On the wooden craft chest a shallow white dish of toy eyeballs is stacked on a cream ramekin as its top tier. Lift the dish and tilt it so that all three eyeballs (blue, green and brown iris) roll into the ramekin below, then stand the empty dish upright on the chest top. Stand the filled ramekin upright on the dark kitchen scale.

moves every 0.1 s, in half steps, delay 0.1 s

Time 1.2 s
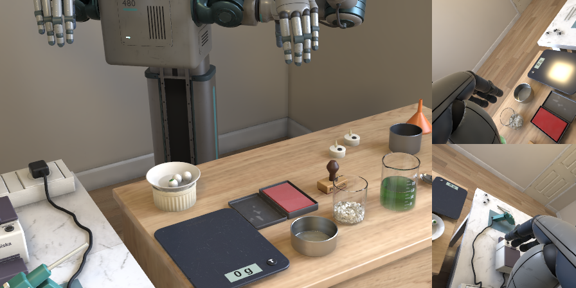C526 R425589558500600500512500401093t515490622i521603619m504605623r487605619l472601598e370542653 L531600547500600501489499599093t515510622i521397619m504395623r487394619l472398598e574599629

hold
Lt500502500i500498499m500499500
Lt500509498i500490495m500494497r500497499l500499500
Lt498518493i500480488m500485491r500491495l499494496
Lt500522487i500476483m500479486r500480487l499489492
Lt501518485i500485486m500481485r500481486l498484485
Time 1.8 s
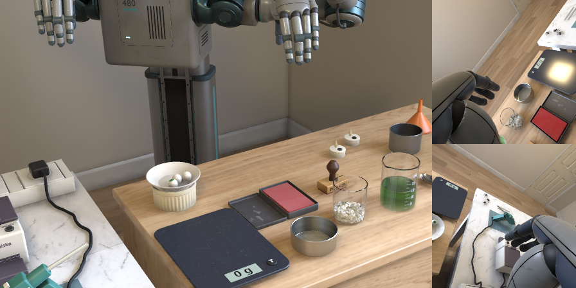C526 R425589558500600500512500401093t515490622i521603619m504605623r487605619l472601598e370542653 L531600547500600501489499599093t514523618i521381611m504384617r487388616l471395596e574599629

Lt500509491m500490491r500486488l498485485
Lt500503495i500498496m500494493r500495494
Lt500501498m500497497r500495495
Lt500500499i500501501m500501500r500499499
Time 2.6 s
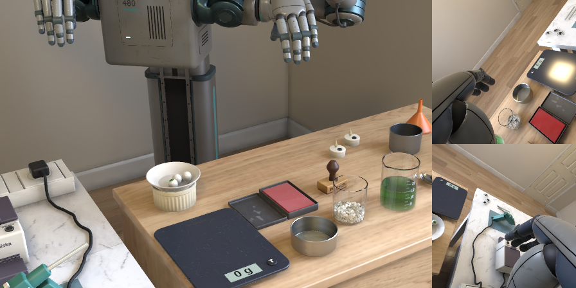C526 R425589558500600500512500401093t515490622i521603619m504605623r487605619l472601598e370542653 L528601547500600501486499599093t515531611i521375604m504373608r487374605l470381583e574598628

L421534479503486500500t500498501i500504504m500505504r500504504l500500501
L414540478503486500500t500499502i500503503m500504504l500500501
L413540477502486501500t500489508i500503502m500502501l501501502
L415538477500484503500t501475512i500510505m500506502
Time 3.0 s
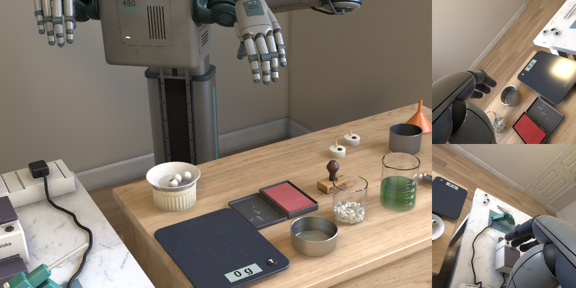C526 R425589558500600500512500401093t515490622i521603619m504605623r487605619l472601598e370542653 L511609542500600503477497597093t515527613i521380608m504378612r487378609l470382585e570588621

L415538477502484501500t500497501i500503501m500502500
L414540478502486501500t500511495i500497499m500499500
L416542480502486501500t500515493e438458446
L421548479502486501500
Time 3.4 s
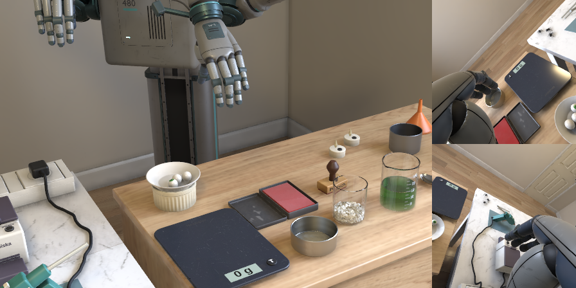C526 R425589558499600500512500401093t515490622i521603619m504605623r487605619l472601598e370542653 L493617537499600504466496594093t515522617i521382610m504380613r487378609l471384587e559575610

L426558480502488501500
L434564482500490503500
L451574488500492503500
L468580492500494500500e467518468
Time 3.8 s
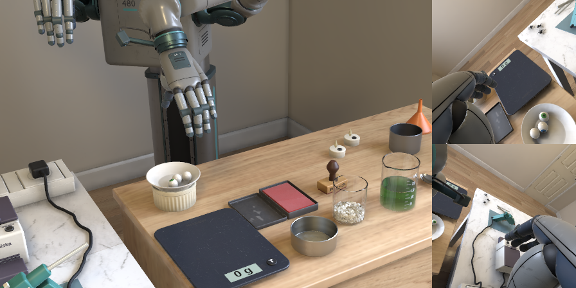C526 R425589558500600500512500401093t515490622i521603619m504605623r487605619l472601598e370542653 L477630533498600505457494590093t515527614i521380609m504379612r487378609l471384587e544569599

L485570496
L497550497
L500526500499500502500
hold
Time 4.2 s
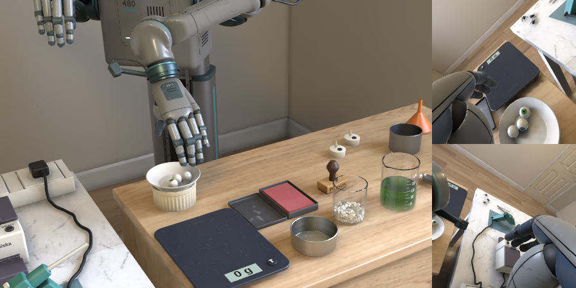C526 R425589558500600500512500401093t515490622i521603619m504605623r487605619l472601598e370543653 L475644533498600506456494589093t515527614i521380609m504379612r487379609l471384587e539573594

L500502500
hold
hold
L498506496
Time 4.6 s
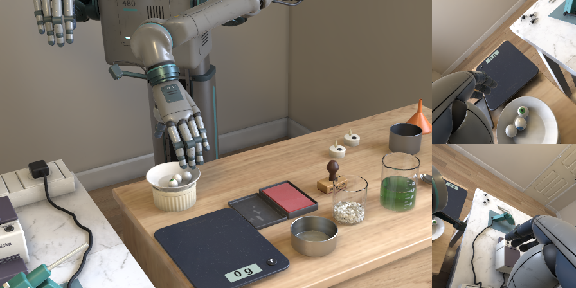C526 R425589558500600500512500401093t515490622i521603619m504605623r487605619l472601598e370543653 L474644533498600505456494589093t515527614i521380609m504379612r487379609l471384587e539573594

L498518490502500501500
L496536486
L496548486
L496552492e491524485
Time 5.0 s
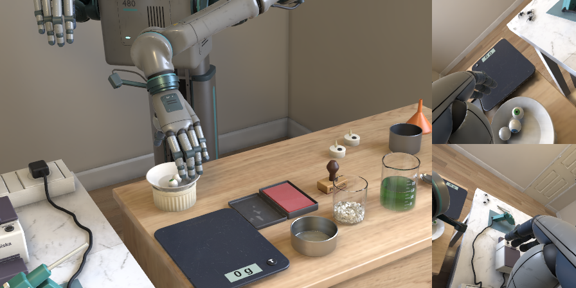C526 R425589558500600500512500401093t515490622i521603619m504605623r487605619l472601598e370543653 L474650530497600506456493589093t515527614i521380609m504379612r487378609l471384587e537574592

L498550496
L501542498
L500528500
L500514500
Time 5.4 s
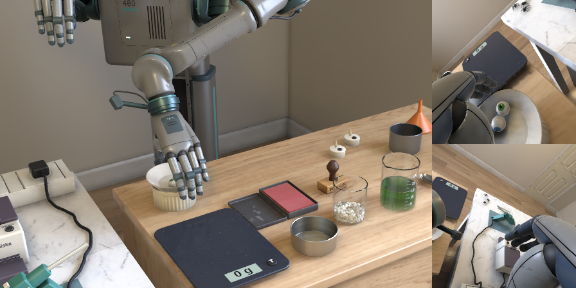C526 R425589558500600500512500401093t515490622i521603619m504605623r487605619l472601598e370542653 L474660530497600506456493589093t515527614i521380609m504379612r487378609l471384587e535579590

hold
hold
Lt500496502i500509506m500507505r500509506l501507506
Lt500487506i500514509m500512508r500513509l501511510
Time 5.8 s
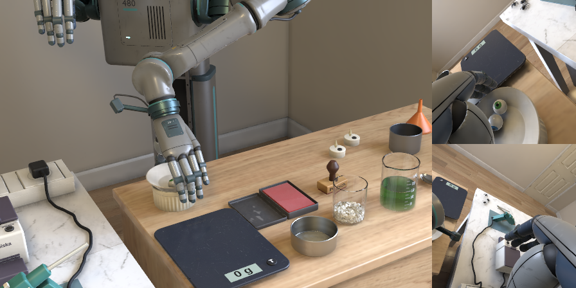C526 R425589558500600500512500401093t515490622i521603619m504605623r487605619l472601598e370542653 L474661530497600506456494589093t515527614i521381609m504379613r487379610l471384587e535579589

Li500514509m500512508r500513508l500511509
L500500500t500502499i500513506m500512506r500515504l500510507
Lt500506497i500502500m500512503r500508502
Lt500499500i499505502m500499499
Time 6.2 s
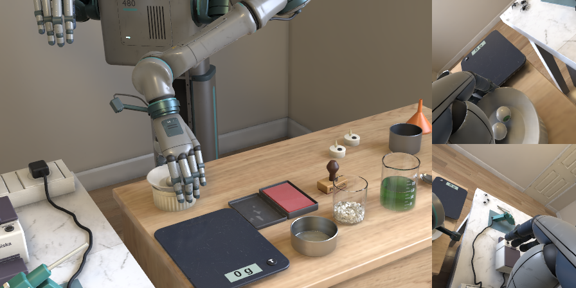C526 R425589558500600500512500401093t515490622i521603619m504605623r487605619l472601598e370542653 L474661529497600506456494589093t515522617i522392617m504393622r487395619l472397597e535579589

Lt500491504i499506502m500497499r500499500
Lt500484506i500510503m500499499
Lt500485505i500512503
Lt500486503i499516504m500506502r500503500l500503502
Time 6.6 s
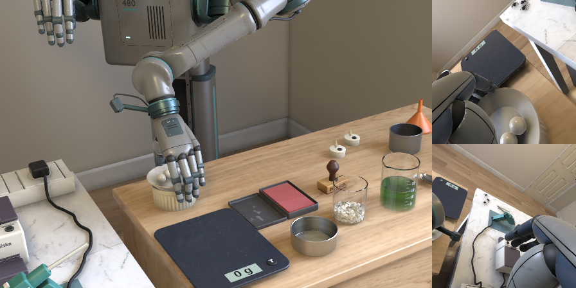C526 R425589558500600500512500401093t515490622i521603619m504605623r487605619l472601598e370542653 L473661530497600506456493589093t516517619i522395618m504395621r487398619l472400599e535579589

Lt499487502i499517505r500505500
Li499515504m500504502r500504501
Lr500504501
L500502500
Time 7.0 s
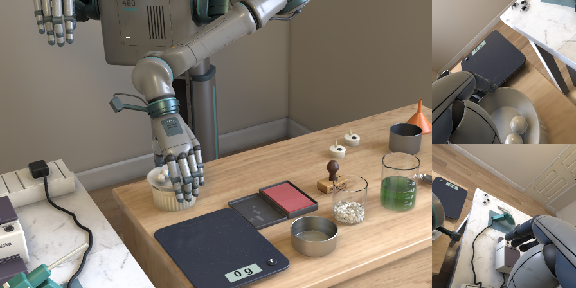C526 R425589558500600500512500401093t515490622i521603619m504605623r487605619l472601598e370542653 L473660530497600505456494589093t516515620i522393618m504398623r487400620l472403601e535579589

L500498500
L500490500t497488502r501502500
L502476501
L506468502501500498500t496489501r501503501
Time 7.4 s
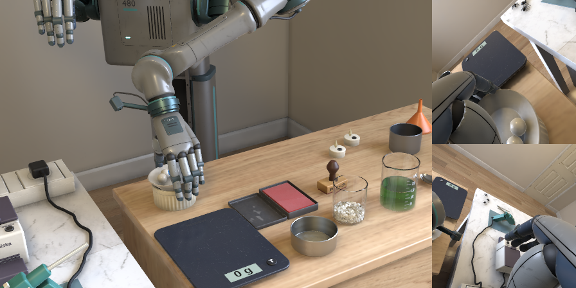C526 R425589558500600500512500401093t515490622i521603619m504605623r487605619l472601598e370542653 L474659530497600506456494589093t516515620i522395619m504398623r487401619l472403601e535579590

L518472510503500497500
L530480514504500493500
L540490517505498491500e527500514
L543496520505500491500
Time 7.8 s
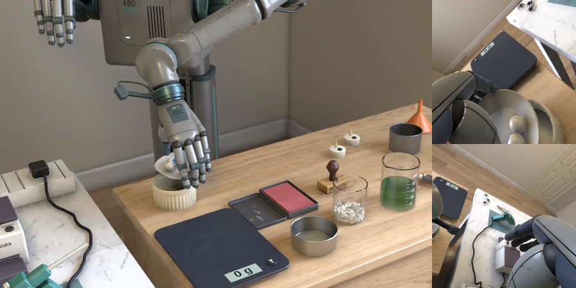C526 R425589558500600500512500401093t515490622i521603619m504605623r487605619l472601598e370542653 L478654532501600507455494589093t515515620i522396619m504398623r488400620l472403601e538576592

L543500520505500491500t497490501i498515504m501503500
L539500519505500491500
L527500514504500493500
L518498507
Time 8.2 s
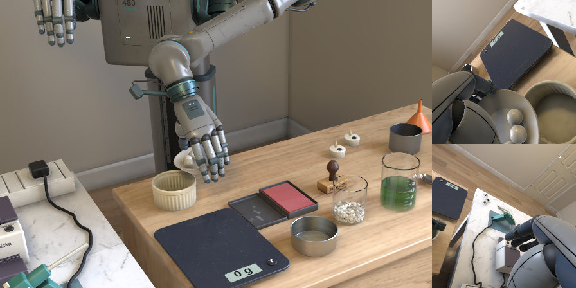C526 R425589558500600500512500401093t515490622i521603619m504605623r487605619l472601598e370542653 L487654536507599511455493589093t515516620i521396619m504399623r488401620l472403601e544577595

hold
L502500501501500498500
hold
hold
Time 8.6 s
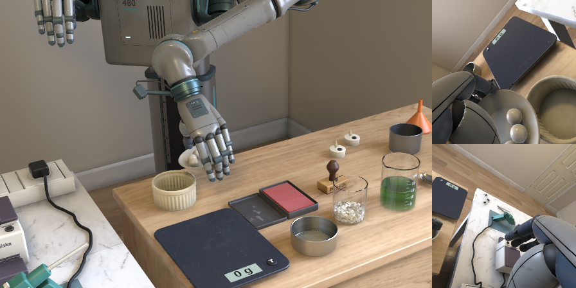C526 R425589558500600500512500401093t515490622i521603619m504605623r487605619l472601598e370542653 L489654537508599511455493589093t515516620i521396619m504399623r488401620l472403601e545576596

L500498500503498497500
L500498500507498495500
L499496502510498490500
L497496500516498484500t498490502i499516504m500502501r501504501
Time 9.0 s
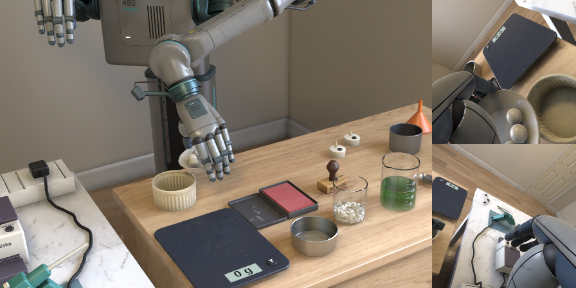C526 R425589558500600500512500401093t515490622i521603619m504605623r487605619l472601598e370542653 L489654537511598515454492588093t515516620i521396619m504399623r488401620l472403601e544576596

L497496500518498481500
L496498499518498481500e457494480
L496498499517498480500
L496498499515500479500
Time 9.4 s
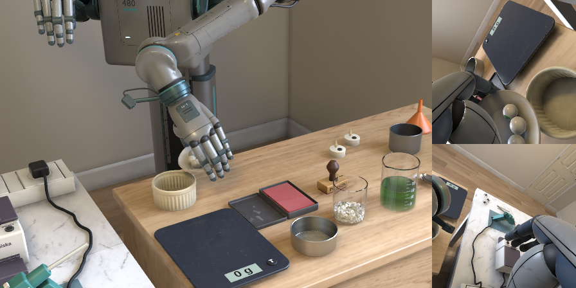C526 R425589558500600500512500401093t515490622i521603619m504605623r487605619l472601598e370542653 L489653538523593527451487586093t515517620i522397619m504399624r488401620l472403601e535573592

L496498499513500477500
L494500498512500476500
L494500498512500476500t499489502m500501500r500503501
L494498498512500476500
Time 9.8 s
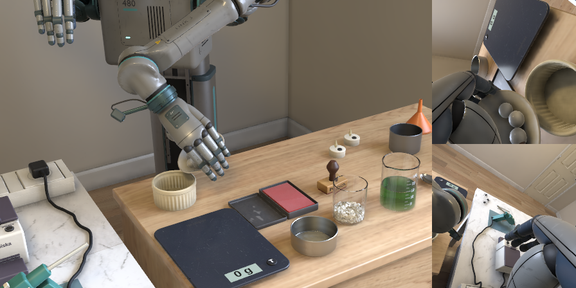C526 R425589558500600500512500401093t515490622i521603619m504605623r487605619l472601598e370542653 L488652538539585536448487585093t515517620i522397619m504399624r488401620l472403601e524572588

L494498498512500476500
L493498496512500476500e448510488
L493498496512500476500
L493498496512502476500
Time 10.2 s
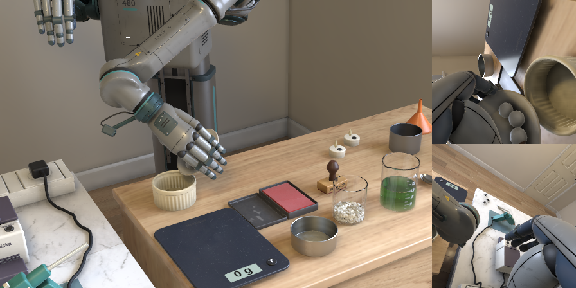C526 R425589558500600500512500401093t515490622i521603619m504605623r487605619l472601598e370542653 L488652537553573544446489583093t516517620i522397619m504399624r487401620l472403601e511573585

L493498496511502478500
L493498499509500479500
L496498499508500484500
L497498497506500489500
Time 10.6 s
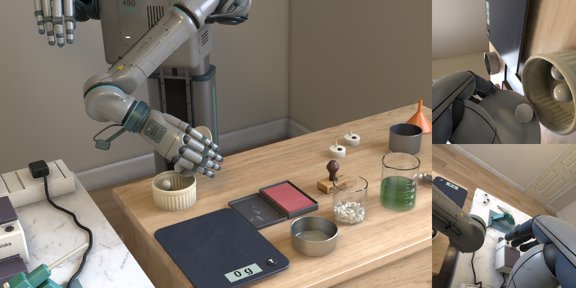C526 R425589558500600500512500401093t515490622i521603619m504605623r487605619l472601598e370542653 L486651537564559549445491583093t516517620i522397619m504399624r487401620l472403601e500575584

L498498499
hold
Lt497489501i498517504m501501500
hold
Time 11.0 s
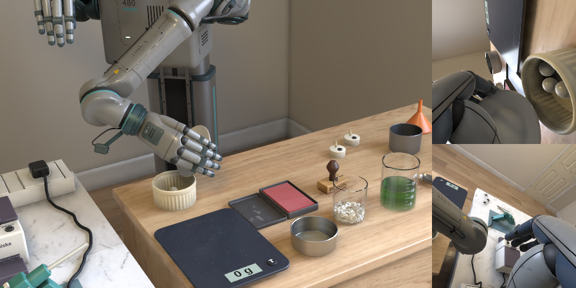C526 R425589558500600500512500401093t515490622i521603619m504605623r487605619l472601598e370542653 L486650537566556550444491583093t516517620i522397619m504399624r487401620l472403601e497576584

hold
hold
hold
hold
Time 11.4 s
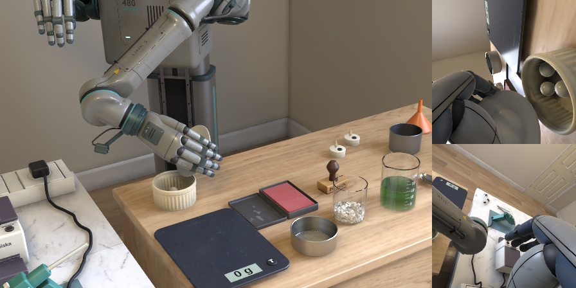C526 R425589558500600500512500401093t515490622i521603619m504605623r487605619l472601598e370542653 L486650537566556550444491583093t516516619i521397619m505399623r487401620l472403601e497576584

hold
L502500501497500503500
L506498502494500511500
L512498505490500518500e551484504
L516496508487500525500e570482506
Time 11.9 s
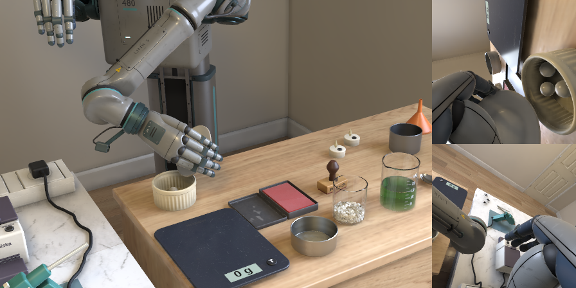C526 R425589558500600500512500401093t515490622i521603619m504605623r487605619l472601598e370542653 L487651537565558549445492583093t516516619i521397619m505399623r487401620l472403601e499575584

L518498510486500530500
L517498511485500531500
L517500514483500530500
L519500515482500532500
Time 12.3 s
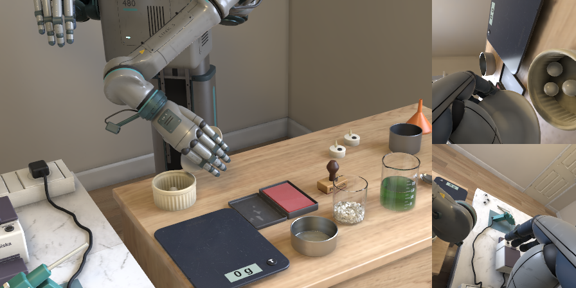C526 R425589558500600500512500401093t515490622i521603619m504605623r487605619l472601598e370542653 L490651539550576541447489584093t516516619i521397619m505399623r487401620l472403601e516571586

L519502518480500530500e591504528
L519502521481502529500
L518504525481502529500
L517506527479502529500
